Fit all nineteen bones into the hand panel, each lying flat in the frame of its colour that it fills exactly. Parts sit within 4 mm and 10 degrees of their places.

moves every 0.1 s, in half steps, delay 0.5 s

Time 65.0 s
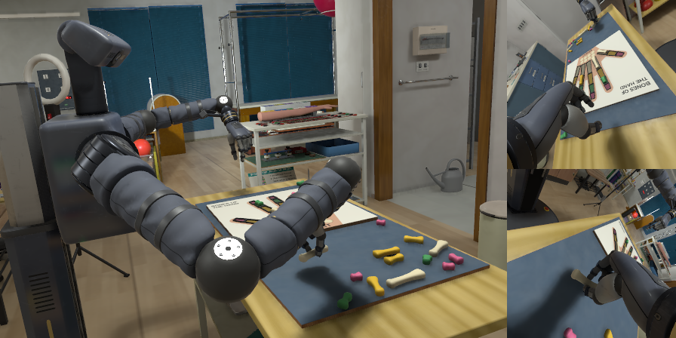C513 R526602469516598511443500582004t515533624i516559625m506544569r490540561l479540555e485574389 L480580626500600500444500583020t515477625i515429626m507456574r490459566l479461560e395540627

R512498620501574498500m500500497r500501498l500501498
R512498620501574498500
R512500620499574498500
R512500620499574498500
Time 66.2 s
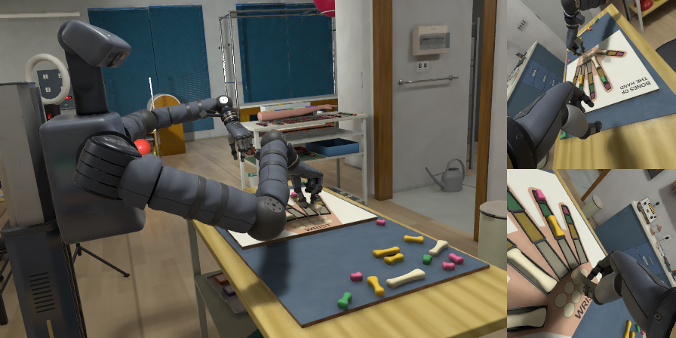C513 R534601546509598483587501550004t515533624i516559625m507544563r490542556l478542551e498577465 L480580626500600500444500583020t515477625i515429626m507456574r490459566l479461560e395540627

R503510503e498490507
hold
Rt502510497m500501500r499501500
hold
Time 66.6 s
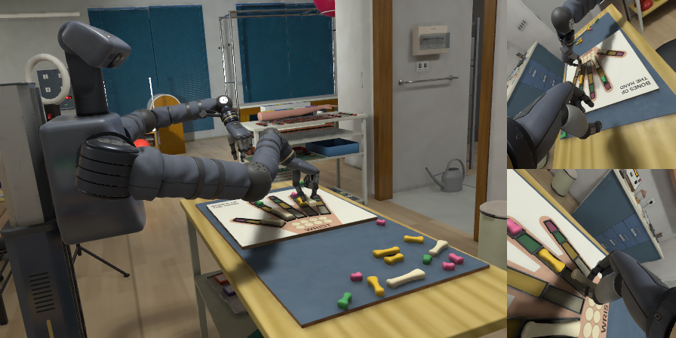C513 R536604560504598481598500521004t515533624i516559625m507544563r490542556l478542551e492564485 L480580626500600500445500583020t515477625i515429626m507456574r490459566l479461560e395539627

hold
hold
R499512496502502499500
R498522494502504499500e503506495
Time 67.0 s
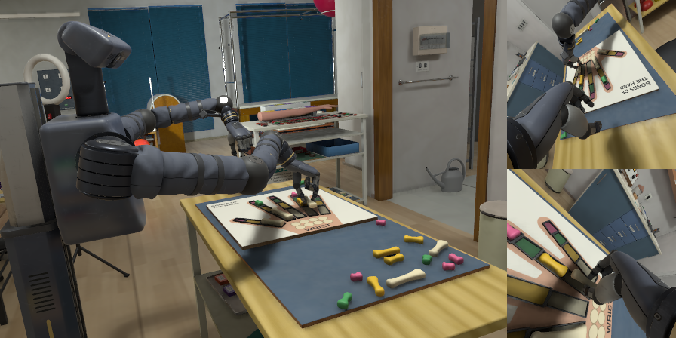C513 R536605560504598481598500519004t515533624i516559625m507544563r490542556l478542551e492563486 L480580626500600500444500583020t515477625i515429626m507456574r490459566l479461560e395539627

R501522496e503498497
R502516499e502496499
R500514500e502496499
R500508500e502496499
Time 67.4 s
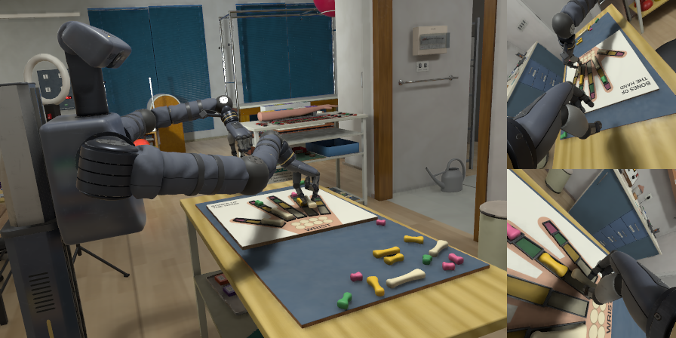C513 R536606560504598481598499518004t516533624i516559625m507545563r489543556l478542551e492564486 L480580626500600500444500583020t515477625i515429626m507456574r490459566l479461560e395539627

R501502498e502496499
hold
hold
hold
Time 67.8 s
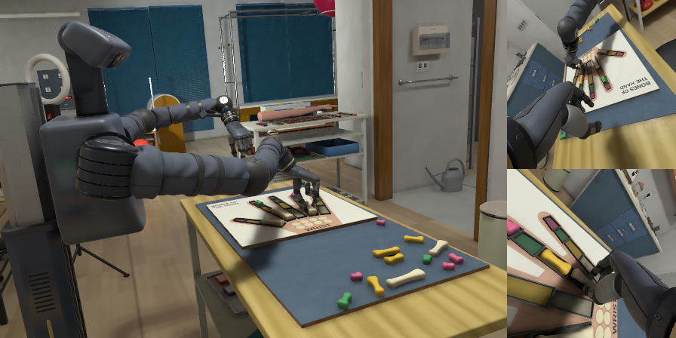C513 R536610560504598481598499517004t516533624i516559625m507545563r489543556l478542551e493563485 L480580626500600500444500583020t515477625i515429626m507456574r490459566l479461560e395539627

hold
R500500500t501505499i501496499
Rt500499500i500499500e504490499
R500498500t500499500i500502500
R500496500t500498500i500503500
